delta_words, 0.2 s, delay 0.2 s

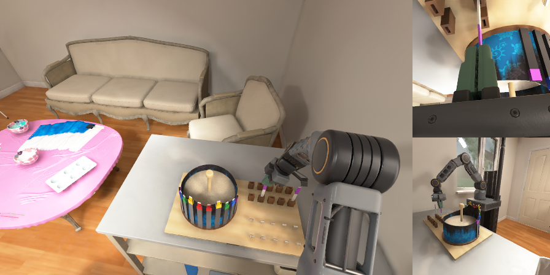R 252 656 465, -32 94 6, -18 0 -98, 1. Base. Camera 1574, 0 66 75, 100 0 0

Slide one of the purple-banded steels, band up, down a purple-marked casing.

R left 2 up 57 near 1 ccw 2 close 1 B500500500
